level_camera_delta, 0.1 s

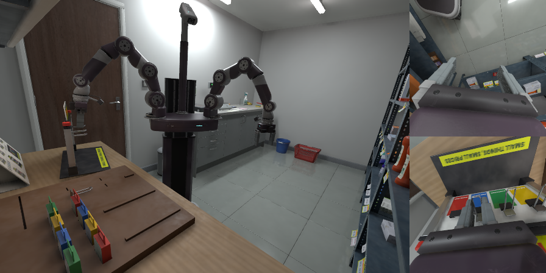R -634 250 938, -10 99 -7, 57 0 -82, 21. L 380 323 1061, 0 100 0, 95 0 31, 94. Base. Camera 438, 2 28 96, 100 -7 0

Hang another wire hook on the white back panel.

R500506499500500500479 L500500500 B500500500
